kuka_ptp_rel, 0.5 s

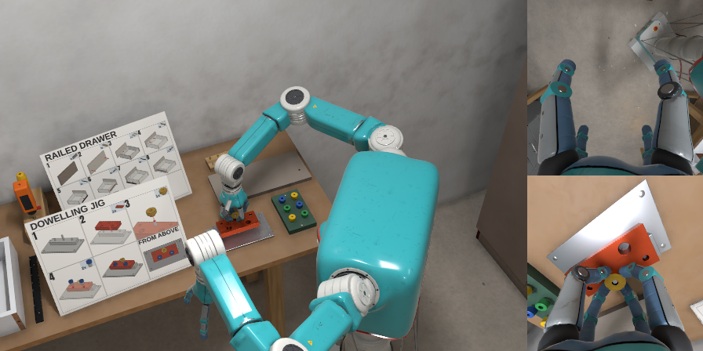R joints 87 41 -88 92 92 -75 106, 479 -133 63, 0 0 -100, 78 -62 0, 20, tips 0 -17 122, 17 0 122, 0 17 123, -17 0 122. L joints 148 99 -117 120 -56 99 -46, 311 372 347, 0 0 -100, 0 -100 0, 126, tips 0 73 123, 73 0 123, 0 -73 123, -73 0 123. Torso joints 430. Base. Camera -104 1069 1560, 26 -66 -70, -94 -32 -5

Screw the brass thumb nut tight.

R: PTP_REL {A1 1.43, A2 1.51, A3 1.21, A4 1.47, A5 1.33, A6 -1.60, A7 0.29}
R: GRIP(31.5)
R: SET_thumb({thumb_x 0.0, thumb_y -27.7, thumb_z 13.6})
R: SET_index({index_x 35.2, index_y 0.0, index_z 20.6})
R: SET_middle({middle_x 0.0, middle_y 35.8, middle_z 21.0})
R: SET_ring({ring_x -35.1, ring_y 0.0, ring_z 20.4})
L: PTP_REL {A1 -0.05, A2 -0.07, A3 -0.02, A4 -0.08, A5 -0.01, A6 -0.04, A7 -0.05}
